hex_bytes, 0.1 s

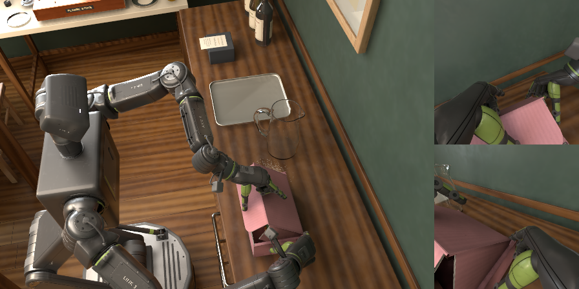R 150 1164 512, -23 82 52, 91 -1 42, 72, tips 15 -12 123, 15 105 124, 7 44 75, -10 40 66, -21 39 60. L 78 1068 596, 31 90 -30, -95 27 -14, 74, tips 16 15 122, 15 -105 124, 6 -44 74, -10 -40 66, -21 -39 60. Base. Camera 1243, -5 80 60, 100 6 0

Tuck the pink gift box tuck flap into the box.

8008008008008008004208008008008008008008008008008008008008008008007EA7E883A84E7F98235B9800800800800800800800800800800800800800800800800800800
